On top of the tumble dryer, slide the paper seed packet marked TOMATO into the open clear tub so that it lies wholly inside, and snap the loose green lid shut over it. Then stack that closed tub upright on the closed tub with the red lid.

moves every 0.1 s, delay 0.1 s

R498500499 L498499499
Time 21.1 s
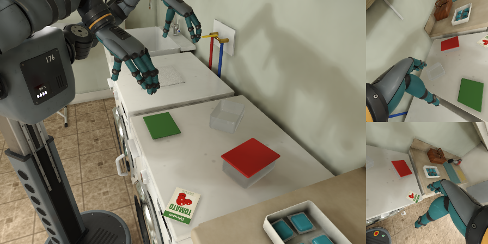C536 R473576391500600500591500460096t515488623i521606624m504606625r487607622l472604602e422536340 L500575476500600499408500540096t515512623i521394624m504394625r487393622l472396602e437565521

hold
Li501500500r500511501l500502501
L498500500i502500500m501500500r500542494l502524507
Li502500500m502500500r502563467l506554496
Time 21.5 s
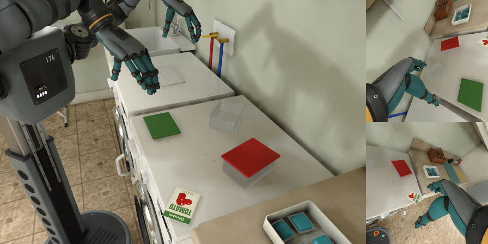C536 R473576391500600500591500460096t515488623i521606624m504606625r487607622l472604602e422536340 L500575476500600499408500540096t515512623i522395624m504394625r487411622l472403606e437565521

Lr503550448l507560468
Ll505537455
Ll501510465
Ll500500486
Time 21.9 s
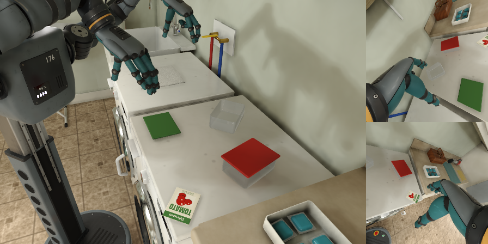C536 R473576391500600500591500460096t515488623i521606624m504606625r487607622l472604602e422536340 L500575476500600499408500540096t515512623i523394624m506394625r490461571l479462566e437565521

Li500502501r500499495l500499494
R495499496 L499506490t500495501i500506501m500505500
R490499489 L500516476
R484500480 L501525464501499499500t500496501m500505500
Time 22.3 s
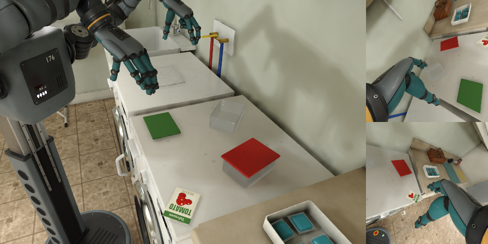C536 R471576389500600500591500460096t515488623i521606624m504606625r487607622l472604602e421536337 L500579471500600499409500540094t515508624i523400626m506398625r490460566l479461560e438566520

R479500474 L501529457t500494501i500501500m500501500
R476500471 L501531454t500498500i501500500m500502500
R476500471 L501532454
R476500471 L501533454500499499500t500502500
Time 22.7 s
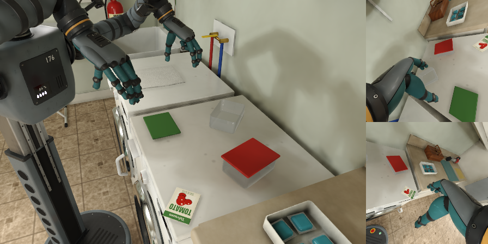C536 R462576377500600500591500460096t515488623i521606624m504606625r487607622l472604602e411539326 L502593451500600500408500539089t515505624i524401625m506400625r490460566l479461560e453577513

R476500471 L501533454
R478499475 L501533454501499499500
R483499481 L501533454
R489500488 L501533454
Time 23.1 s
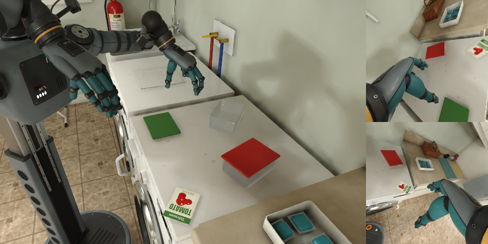C536 R453576366500600500591500460096t515488623i521606624m504606625r487607622l472604602e400543317 L503608431501600501407500538091t515506625i524401625m506401625r490460566l479461560e466591498

R495500495 L502533454500499499500
L502534455
L502534455500499499500
L501534455
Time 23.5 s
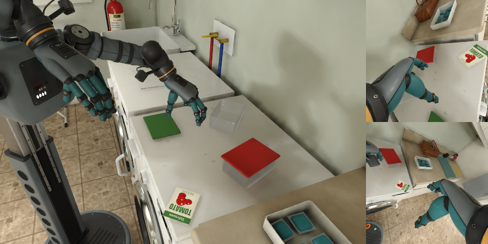C536 R452576364500600500591500460096t515488623i521606624m504606625r487607622l472604602e399544316 L504623410501600502407501537091t515506625i524401625m506401625r490460566l479461560e472601480

L501535455500500499500e504516462
L502536456500499499500
L502535457500499499500
L502536458
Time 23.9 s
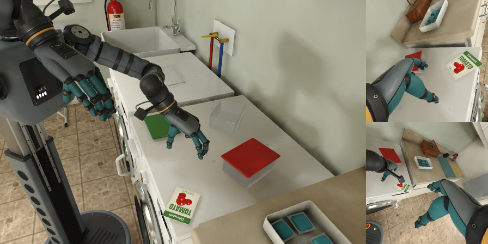C536 R452576364500600500591500460096t515488623i521606624m504606625r487607622l472604602e399544317 L505639390502600503407501536090t515506625i524401625m506401625r490460566l479461560e473608463

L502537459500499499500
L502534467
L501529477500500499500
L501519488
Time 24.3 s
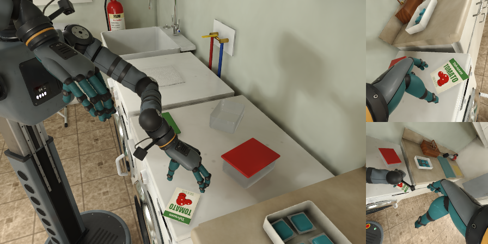C536 R452576364500600500591500460096t515488623i521606624m504606625r487607622l472604602e399544317 L506654374503600504406501535090t515506625i524401625m506401625r490460566l479461560e470613448

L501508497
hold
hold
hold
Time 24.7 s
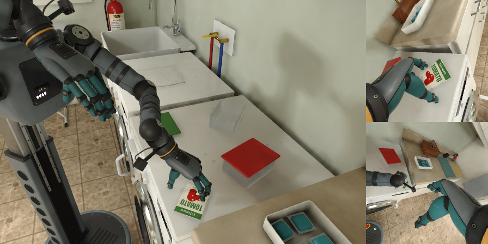C536 R452576364500600500592500460096t515488623i521606624m504606625r487607622l472604602e399544316 L506656373503600504406502535090t515506625i524401625m506401625r490460566l479461560e469613447

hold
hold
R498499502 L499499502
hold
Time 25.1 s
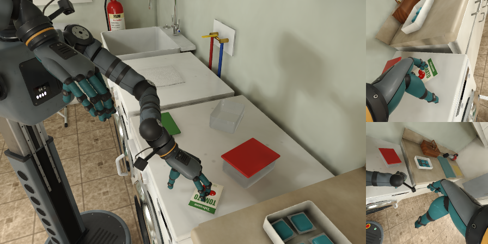C536 R452576364500600500591500460096t515488623i521606624m504606625r487607622l472604602e399544317 L506656373503600504406502535090t515506625i524401625m506401625r490460566l479461560e469613447

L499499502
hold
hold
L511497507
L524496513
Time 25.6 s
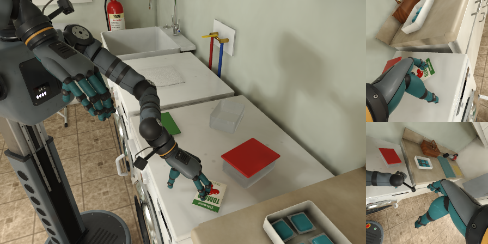C536 R452576364500600500591500460096t515488623i521606624m504606625r487607622l472604602e399544317 L507656374503600504406501535090t515506625i524401625m506401625r490460566l479461560e469613448

L536495518500501500500e509487510
L542496521500502500500
L536500519
L525505514499501499500
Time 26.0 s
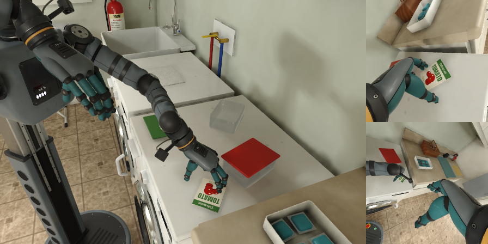C536 R452576364500600500592500460096t515488623i521606624m504606625r487607622l472604602e399543317 L523654382503600504407501537090t515506625i524401625m506401625r490460566l479461560e473608452

L512504507
hold
L499499501
R499500501
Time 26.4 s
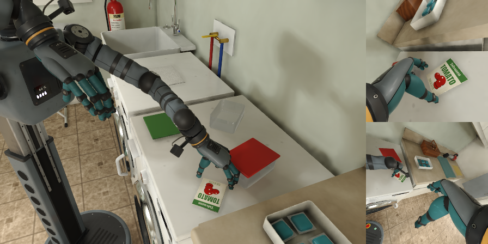C536 R452576365500600500591500460096t515488623i521606624m504606625r487607622l472604602e399543317 L528656384503600503407502538090t515506625i524401625m506401625r490460566l479461560e473608453

L499501501
L498507500
L498512500501500500500
L498513500
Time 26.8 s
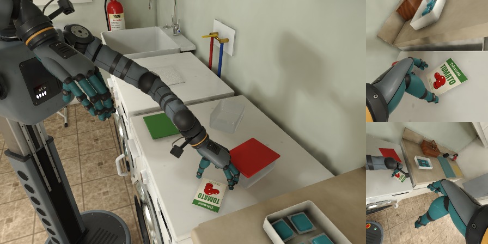C536 R452576365500600500591500460096t515488623i521606624m504606625r487607622l472604602e399543317 L528658384503600503407502537090t515506625i524401625m506401625r490460566l479461560e472609452

L498511500500500500500
L498507501
hold
hold
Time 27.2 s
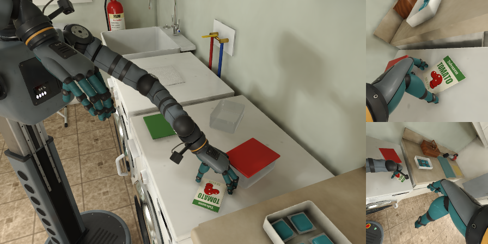C536 R452576365500600500591500460096t515488623i521606624m504606625r487607622l472604602e399543317 L528661384503600504407502537091t515507624i524401625m506401625r490460566l479461560e472610451

L499503502t501499500m501500500
L499502502
L498501502m501499500
hold
Lt501498500
hold
Lt500496500i500503500m500503500
Lt500493500i500505500m500506500
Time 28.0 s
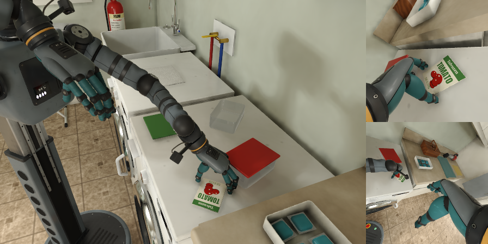C536 R452576365500600500591500460096t515488623i521606624m504606625r487607622l472604602e399543317 L528661384503600504407501537091t515506624i524402625m507400625r490460566l479461560e472610452

Li500505500
Lt500492501i500505500m500506501
Lt500492501i500505500m500505500
L500501501t500492501i500505500m500505500
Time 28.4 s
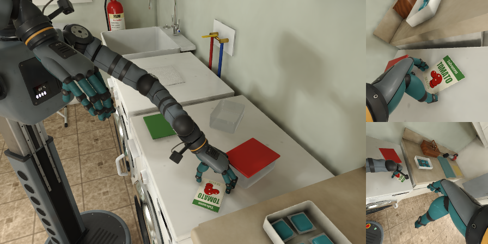C536 R452576365500600500591500460096t515488623i521606624m504606625r487607622l472604602e399543317 L528661384503600504407501537079t514502624i524408625m507407625r490460566l479461560e472610452

Li500505500m500505500
Li500505500m500505500
Li500505500m500505500
Lt501499500i499500500m500505500
Lt501495501i500502500m500501500
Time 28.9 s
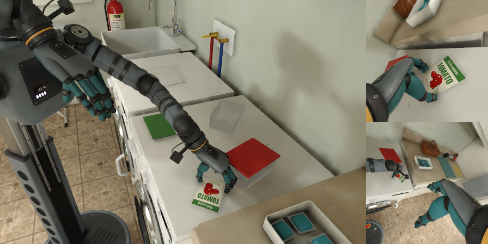C536 R452576365500600500591500460096t515488623i521606624m504606625r487607622l472604602e399544317 L528661384503600504407502537072t514501624i524412625m507415625r490460566l479461560e472610451

L499502502t501491501i500504500m500501500r500500498l500500498
Li500504500m500502500r500500497
Lr500500497l501500497
Lt501491500r500500497
Li500503500r500499498l500499498
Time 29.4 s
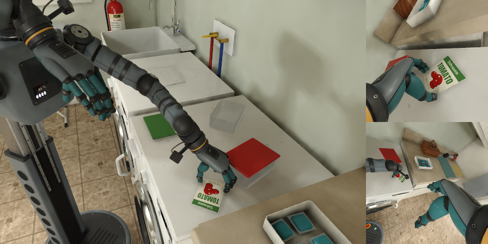C536 R452576365500600500591500460096t515488623i521606624m504606625r487607622l472604602e399543317 L528661384503600504407502537069t514499624i524414625m507415625r490460563l479461557e472610451

Lm500503499r500499498
Lt501492500i500503500l500499499
Lt501493500i500503500m500504499r500499498l500500499
L499499501t501493501m500504500l500500498
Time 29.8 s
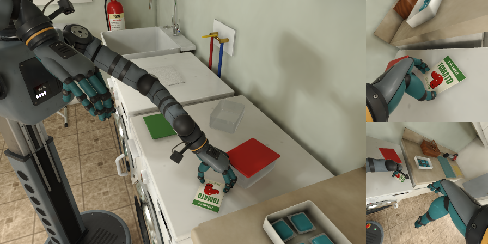C536 R452576365500600500591500460096t515488623i521606624m504606625r487607622l472604602e399544317 L528661384503600504407502537062t514493624i524417625m507415625r490459561l478460555e472610451

L499495502t501491501i499503501m500505500r499499498
L499490503t501491500i499503500r499499498l500499498
L500479506t501490500i499504500m500506499r500499498
L501469510502500499500t501490500r500499498l500499498
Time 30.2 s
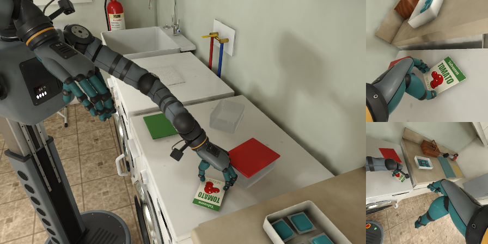C536 R452576364500600500591500460096t515488623i521606624m504606625r487607622l472604602e399543317 L528656385503600504407502537061t515492625i523417626m507415625r490458558l478459553e473608453

L503463519504500499500r500499498
L506462529505500498500
L508466537507501498500
L510472542508501497500t501487498i500507499m499509499
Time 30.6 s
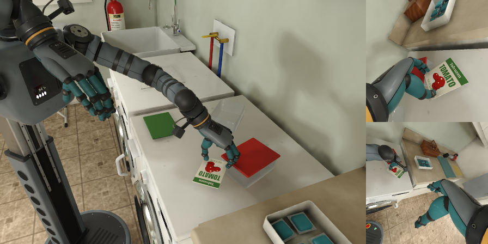C536 R452576365500600500591500460096t515488623i521606624m504606625r487607622l472604602e399543317 L531640397507599512408502538049t516484625i523421625m507420624r490457556l478458551e476602461

L511479545508501497500t500489498i500510499m500510499
L511484545508501497500t499500500i501501500m500500501r500503510l501503508e502485526
L506491529506500498500t499499501i501503501m500502502e501490516
L501497510502500500500t499499501i501503501m500503502
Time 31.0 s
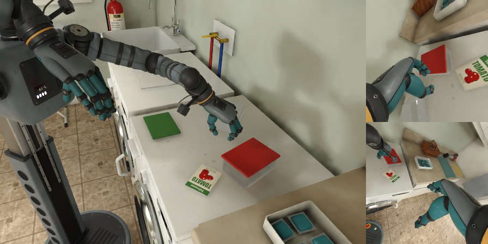C536 R452576365500600500591500460096t515488623i521606624m504606625r487607622l472604602e399544317 L536633415511597522408501539038t515479624i524426625m506425625r490460564l479461558e477597472

Lt500496500i500505500m500505500
Lt500495500i500506500m500506500
Lt500495500i500506500m500506500
Lt500495500i500506500m500506500
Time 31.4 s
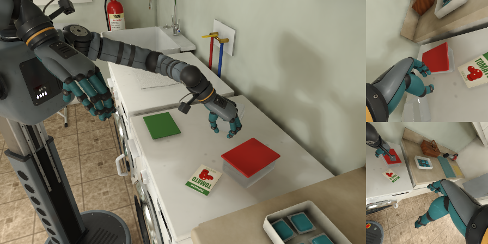C536 R452576365500600500591500460096t515488623i521606624m504606625r487607622l472604602e399544317 L536633415510597522408501539025t515473625i524434626m506433626r490460566l479461559e477597472

Lt500495500i500506500m500506500
Lt500496500i500506500m500506500
Lt500495500i500506500m500506500
Lt500495500i500506500m500506500
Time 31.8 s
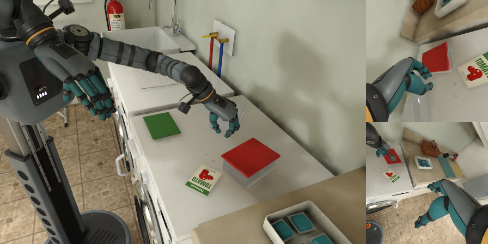C536 R452576365500600500591500460096t515488623i521606624m504606625r487607622l472604602e399544317 L536633415510597522408501539012t515467625i524441626m506440626r490460566l479461559e477597472

Lt500495500i500506500m500506500
Lt500495500i500507500m500506500
L496500499499500500500t500504499i500494499m500494499
L489503495498501501500t500511500i499490499m500487499
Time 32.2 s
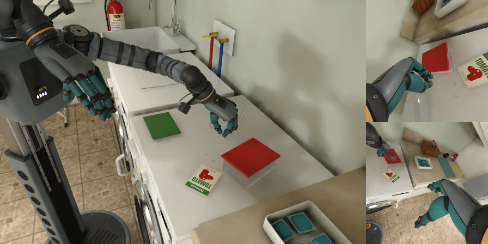C536 R452576365500600500591500460096t515488623i521606624m504606625r487607622l472604602e399544317 L536633414510597522408501539002t515463625i524447626m506445626r490460566l479461559e476597472

L482506491496501502500t500516500i500481501m500482500
L476509488495501502500t500518500i499484500m500482500
L473512486494502503500t500518500i500481500m500483500
L472514485494502503500t500514500i500485499m500487500
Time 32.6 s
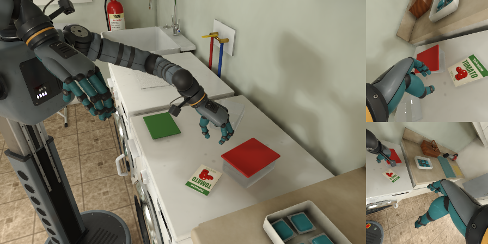C536 R452576365500600500591500460096t515488623i521606624m504606625r487607622l472604602e399544317 L526637409507599514409501541045t515484625i523425626m506422625r490460566l479461559e475601474

L472515485494502503500
L473518485494502504500
L475521487494502503500
L478524488495502503500
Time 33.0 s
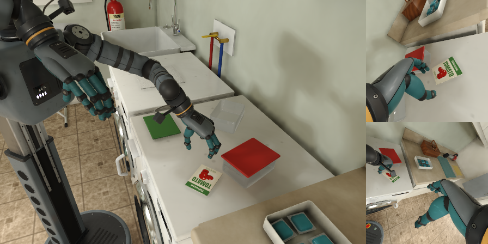C536 R452576365500600500591500460096t515488623i521606624m504606625r487607622l472604602e399544317 L514645402503600505410501544062t515492625i524415625m506415625r490460566l479461559e471607475

L481526490496501503500
L486527493497501502500
L490525495498501501500
L495519498
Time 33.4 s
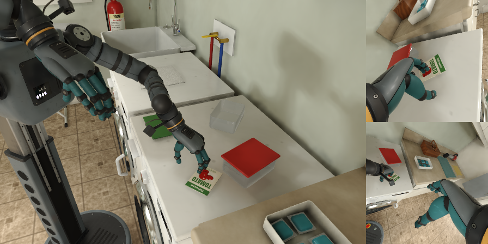C536 R452576365500600500591500460096t515488623i521606624m504606625r487607622l472604602e399544317 L508657398500600501411500545062t515492625i524415625m506415625r490460566l479461559e468613474

L498512500
L499505501
L498502501
L498502501500500500500
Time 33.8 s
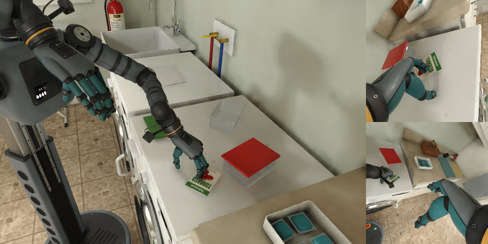C536 R452576365500600500591500460096t515488623i521606624m504606625r487607622l472604602e399544317 L508660398500600500411500545062t515492625i524415625m506415625r490460566l479461559e467614474

Lm500499500e502498500
hold
Li500499500
L496501501m500499501
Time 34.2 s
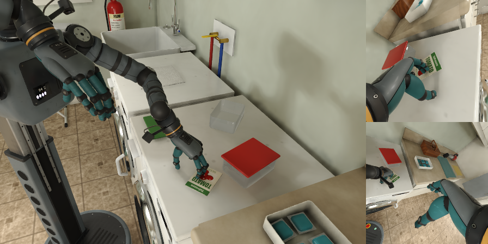C536 R452576365500600500591500460096t515488623i521606624m504606625r487607622l472604602e399544317 L508660398501600500411501545062t515492625i524415625m506415625r490460566l479461559e467614475

L491501502
L486501504
L480501506
L478501506
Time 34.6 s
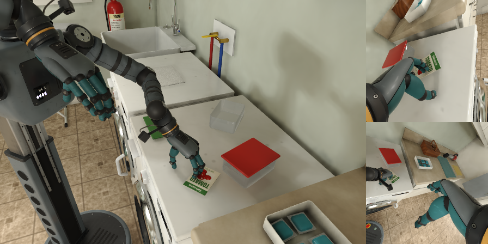C536 R452576365500600500591500460096t515488623i521606624m504606625r487607622l472604602e399544317 L503660399501600500411501545064t515492625i524414625m506413626r490460566l479461559e466614477

L481501505i500501500
L486501504m501502500
hold
L497501501
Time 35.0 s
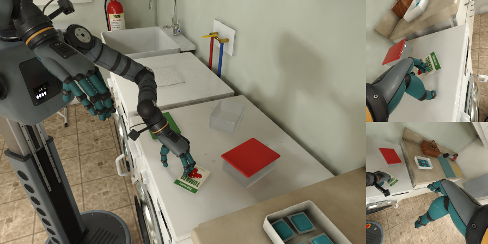C536 R452576365500600500591500460096t515488623i521606624m504606625r487607622l472604602e399544317 L497660400501600500411501545063t515492625i524415625m507413625r490460566l479461559e464615479

Lm500502500
hold
L498501501m500502500
L500495501t500505500i500495500m500497500
L503484501t500510500i500489500m500489500
L513476501501502500500t500513500i500489500m500486500
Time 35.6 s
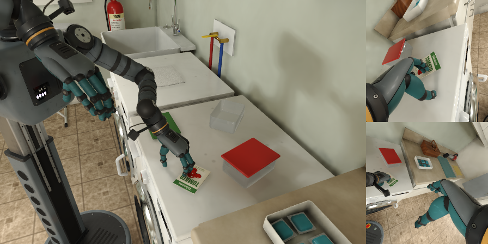C536 R452576365500600500591500460096t515488623i521606624m504606625r487607622l472604602e399544317 L497658400500600500411500545068t515495625i524412625m507413625r490460566l479461559e465614478

L531481501502505499500i500491500
L542492501502507498500
L535504500501506498500
L522510500501503499500
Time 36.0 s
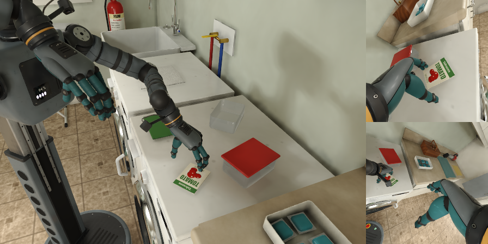C536 R452576365500600500591500460096t515488623i521606624m504606625r487607622l472604602e399544317 L512653400502600503415500552091t515506625i524400625m507400625r490460566l479461559e469610476

L509507501500501499500
hold
hold
hold
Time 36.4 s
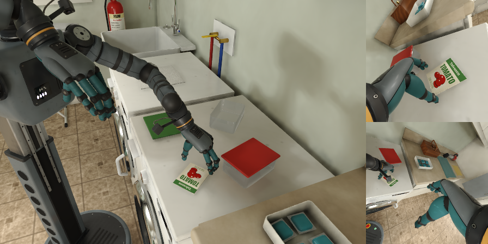C536 R452576365500600500591500460096t515488623i521606624m504606625r487607622l472604602e399544317 L516655400503600503416501554091t515506625i524400626m507400625r490460566l479461559e469610476

L499500500
hold
L498500499
L498500499
hold
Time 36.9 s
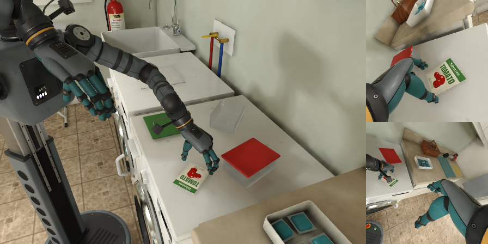C536 R452576365500600500591500460096t515488623i521606624m504606625r487607622l472604602e399544317 L515655400503600503415501553091t515506625i524400626m507400625r490460566l479461559e469610476

hold
L500506500500501499500
L500513501
L499514501
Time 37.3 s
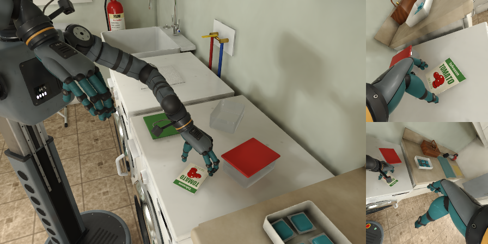C536 R452576365500600500591500460096t515488623i521606624m504606625r487607622l472604602e399544317 L516658400504600503416501554091t515506625i524400626m507400625r490460566l479461559e468611476

L499511500
L499506500
hold
Lt500499500
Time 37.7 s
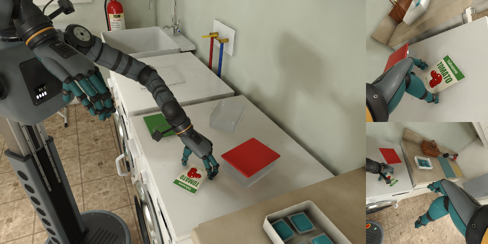C536 R452576365500600500591500460096t515488623i521606624m504606625r487607622l472604602e399544317 L516661400504600503416502554092t515507624i524400626m507400625r490460566l479461559e468612475

Lm499500500
Lt500497500i500502500m499503500
Lt500494500i500504500m500505500
Li500504500m500505500
Lt500493501i500504500m500505501
L499501501t500492501i500504500m500505500
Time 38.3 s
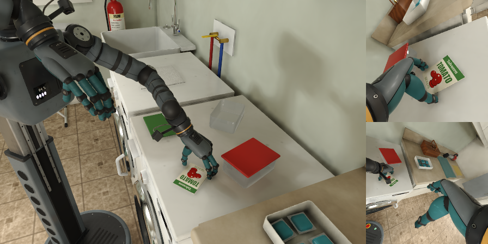C536 R452576365500600500591500460096t515488623i521606624m504606625r487607622l472604602e399544317 L516661400504600503416502554085t515505624i524405626m506404625r490460566l479461559e468612475

Li500504500m500505500
L499501501i500504500m500505500
L499500501t501494500i500504500m500505500
Lt501494500i500504500m500505500
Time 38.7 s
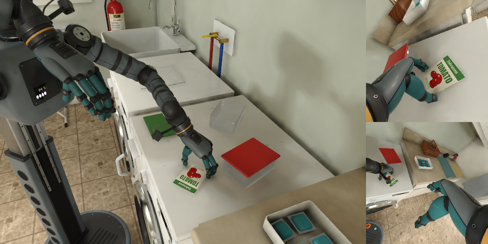C536 R452576365500600500591500460096t515488623i521606624m504606625r487607622l472604602e399544317 L516661400503600503416501554076t514501624i524410625m506411625r490460566l479461559e468612475

Lt501494500i500505500m500505500
Lt500499500i500505500m501500500
L499501501t500494501i500501500m500501500
Lt500490501i500502500m500503500r500500498l500499499
Lr500500497l501499498
Lt501490500i500503500m500504499r500500497l501500497
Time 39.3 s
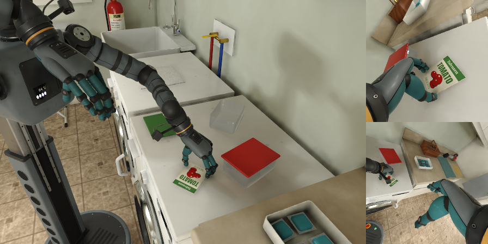C536 R452576365500600500591500460096t515488623i521606624m504606625r487607622l472604602e399544317 L516661400504600503416502554070t515497624i524412625m506413625r490460565l479461558e468612475

Lt501490500i500503500r500500497l500500497
Lt501491500i500503500m500504499r500500497
Lt501492500i500503500m500504500l500499498
Lt501491500i500504500m500505500r500499498l501499498
L499499501t501490500r500499498
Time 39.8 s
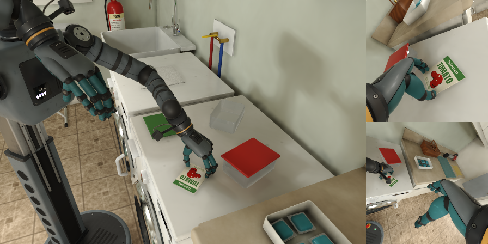C536 R452576365500600500591500460096t515488623i521606624m504606625r487607622l472604602e399544317 L516661400504600503416502554062t515492624i524416625m506414625r490460561l479460554e468612475

L499495501t501489500i500503500m500507499r500499497l500499498
L499490502
L500481503501500499500r500499498l500499498
L501473505r500499498
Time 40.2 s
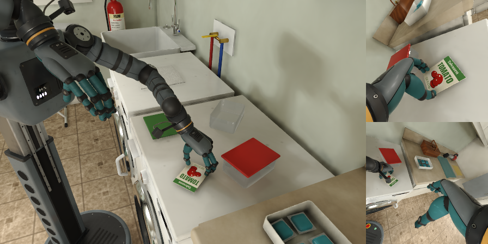C536 R452576365500600500591500460096t515488623i521606624m504606625r487607622l472604602e399544317 L516656401504600503416502554061t515491625i524416625m507414625r490458558l478459552e469611476

L504464511502500498500
L508459519504499498500
L511461527506498497500
L514467532507498496500
